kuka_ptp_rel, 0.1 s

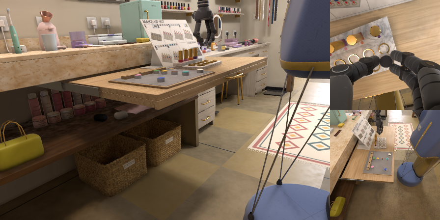R joints 134 49 -128 133 -72 19 -73, 557 -297 940, -2 -4 -100, -51 -86 4, 20, tips 0 -22 177, 15 20 178, -15 20 178. Torso joints 566. Base. Camera 163 985 987, 44 -84 -31, -89 -44 -7

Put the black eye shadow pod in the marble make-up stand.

PTP_REL {A1 -0.55, A2 -0.05, A3 -0.06, A4 0.02, A5 0.21, A6 -0.56, A7 0.12}
GRIP(4.9)
